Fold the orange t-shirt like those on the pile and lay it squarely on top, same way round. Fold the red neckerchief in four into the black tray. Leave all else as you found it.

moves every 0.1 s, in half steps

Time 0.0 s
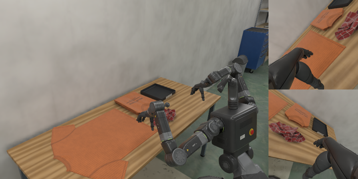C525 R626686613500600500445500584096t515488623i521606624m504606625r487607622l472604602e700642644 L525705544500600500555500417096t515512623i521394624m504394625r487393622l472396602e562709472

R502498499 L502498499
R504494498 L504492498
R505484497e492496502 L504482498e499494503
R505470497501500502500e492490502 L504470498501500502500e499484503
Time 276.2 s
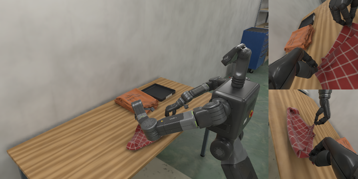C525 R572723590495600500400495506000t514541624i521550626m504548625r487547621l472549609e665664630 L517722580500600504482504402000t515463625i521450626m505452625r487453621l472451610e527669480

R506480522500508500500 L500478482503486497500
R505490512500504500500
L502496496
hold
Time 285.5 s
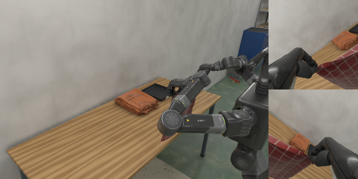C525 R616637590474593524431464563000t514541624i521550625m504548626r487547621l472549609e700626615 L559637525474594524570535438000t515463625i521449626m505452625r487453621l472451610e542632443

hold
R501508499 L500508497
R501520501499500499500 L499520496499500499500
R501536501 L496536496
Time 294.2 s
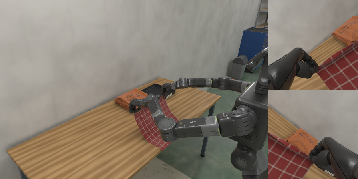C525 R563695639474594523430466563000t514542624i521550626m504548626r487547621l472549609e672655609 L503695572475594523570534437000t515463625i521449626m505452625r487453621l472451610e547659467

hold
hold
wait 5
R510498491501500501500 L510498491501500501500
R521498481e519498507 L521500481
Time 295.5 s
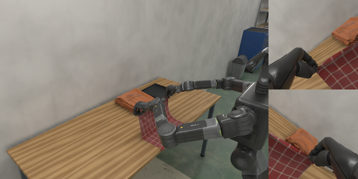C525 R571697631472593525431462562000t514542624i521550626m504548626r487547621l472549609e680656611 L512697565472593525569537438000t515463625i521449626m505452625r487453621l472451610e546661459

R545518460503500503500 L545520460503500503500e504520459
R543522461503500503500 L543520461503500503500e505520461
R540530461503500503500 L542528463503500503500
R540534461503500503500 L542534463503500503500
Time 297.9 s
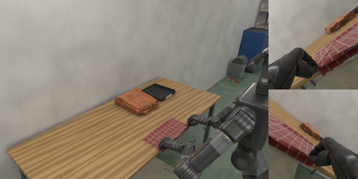C525 R612739594459584536438446556000t514541624i521550626m504548626r487547621l472549609e711683600 L553739528460584537563555444000t515463625i521449626m505452625r487453621l472451610e564686426

L500498500
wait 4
R499498501 L499500501
hold
R499500501501500501500
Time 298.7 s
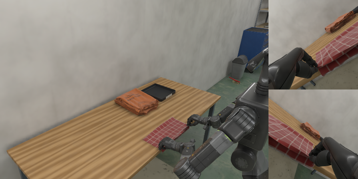C525 R612739595459584536438446556000t514541624i521550626m504548626r487547621l472549609e711683600 L552740529460584537563555444000t515463625i521449626m505452625r487453621l472451610e564686426

hold
hold
R500498500
R497492503 L497492503
R493480507499500499500 L493482507
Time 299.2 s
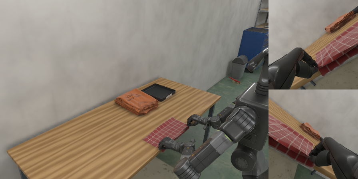C525 R611739595459584536438445556000t514541624i521550626m504548626r487547621l472549609e710683600 L552739529460584537563555444000t515463625i521449626m505452625r487453621l472451610e564686426

R487466512 L485466513499500499500
R478454517497500497500 L479454519
R473444521497500497500e486470520 L475444526496500498500
R470440527499500496500 L472440528496500498500
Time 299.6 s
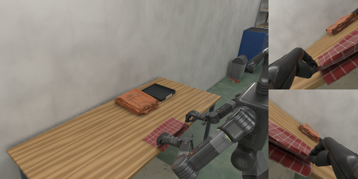C525 R607731598460585535437447557000t514541624i521550626m504548626r487547621l472549609e709679602 L549731532460585536563553444000t515463625i521449626m505452625r487453621l472451610e561683428

R469440528499500496500 L470438530497500497500
R466442528497500497500 L470442530497500497500e473474521
R466442528497500497500 L469442531497500497500
R466444531497498497500 L467444532497500497500
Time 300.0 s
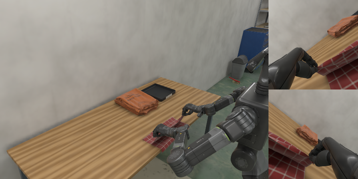C525 R601720604463586534436450558000t514542624i521550626m504548626r487547621l472549609e705674606 L542719538462586534564551442000t515463625i521449626m505452625r487453621l472451610e556678432

R464444532497498497500 L466446534497500497500
R463446533497500497500e472468517 L461446535497500497500
R463448533497500497500e471468515 L461448535497500497500
R461448535497500497500e469470514 L460446536
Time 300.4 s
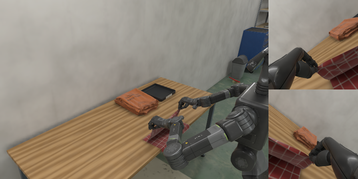C525 R593709611465588532434452558000t514542624i521550626m504548626r487547621l472549609e700668609 L535709545464588532565548441000t515463625i521449626m505452625r487453621l472451610e552673438

R458448535e467472511 L461448538497500497500
R457450536497500497500 L460452539
R457452539 L458454537497500497500
R457456539497500497500 L457456539
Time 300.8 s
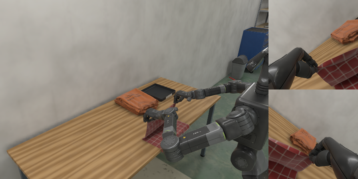C525 R584700618467589530433455559000t514542624i521550626m504548626r487547621l472549609e693662611 L526700553466589530566545440000t515463625i521449626m505452625r487453621l472451610e549669445

R457460539 L455458540499500499500e486470542
R455462540499500499500 L455462540499500499500
R455464543 L455464540499500499500
R452464543 L454466541
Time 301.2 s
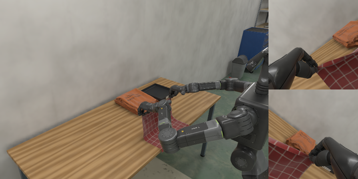C525 R575693627468590529432457560000t514542624i521550626m504548626r487547621l472549609e685658612 L517693562468590529567544440000t515463625i521449626m505452625r487453621l472451610e547663453

R452468543500500500500e456474499 L452468543
R451470544e451476496 L449472545500500500500
R451478547499500499500 L449478545
R449484545 L449484545500500500500
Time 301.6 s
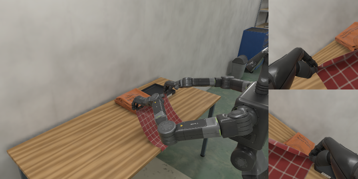C525 R564688636469591528432458560000t514542624i521550626m504548626r487547621l472549609e676654611 L506688571468590529567543439000t515463625i521449626m505452625r487453621l472451610e546660463

R451490544 L451488544
R452492543 L454492544
R461494538 L458494537
R467496529 L467496529
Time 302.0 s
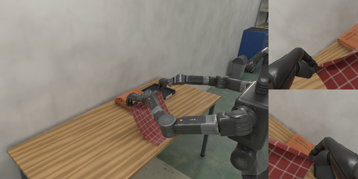C525 R554686645469591528432459560000t514542624i521550626m504548626r487547621l472549609e665652607 L496687580469591528567542439000t515463625i521449626m505452625r487453621l472451610e548657474

R481496517 L481496517
hold
hold
L503496497
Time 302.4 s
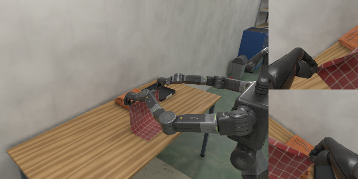C525 R552686647469591528432458560000t514542624i521550626m504548626r487547621l472549609e662651606 L494686583468590529567543439000t515463625i521449626m505452625r487453621l472451610e549656478

R501498499
hold
hold
hold
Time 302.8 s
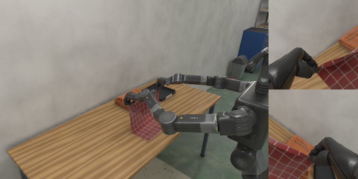C525 R552686647469591528432458560000t514542624i521550626m504548626r487547621l472549609e662652606 L493686583468590529567543440000t515463625i521449626m505452625r487453621l472451610e549656478

hold
R504496496
R504496496 L504496496
hold
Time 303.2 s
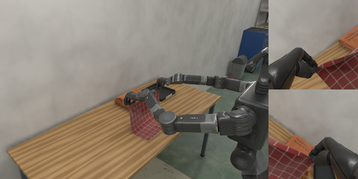C525 R552686647469591528432458560000t514542624i521550626m504548626r487547621l472549609e662652606 L494686582468590529567543440000t515463625i521449626m505452625r487453621l472451610e549656478

hold
hold
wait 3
R509488492 L509490492e495490494
R516480485 L516480485499500499500
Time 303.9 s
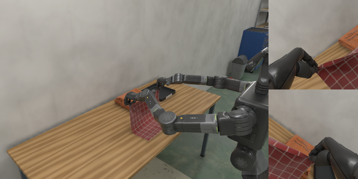C525 R552686647469591528432458560000t514542624i521550626m504548626r487547621l472549609e663652606 L494686582468590529567543440000t515463625i521449626m505452625r487453621l472451610e549656477

R525466477e523484514 L524466476
R531460472e526478517 L531460472
R534454469499502499500e532482514 L533454468499500499500
R536454468e530484513 L536452468
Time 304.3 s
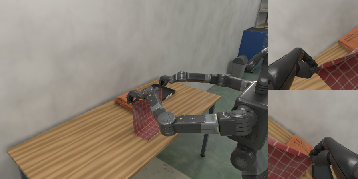C525 R558679642469591528432458560000t514542624i521550626m504548626r487547621l472549609e669648610 L500679577469591528568542439000t515463625i521449626m505452625r487453621l472451610e546653471

R536450468e528480513 L536450468499500499500
R537452469 L536452468
R536452468497500500500 L534452466497500497500
R534450466 L534450466
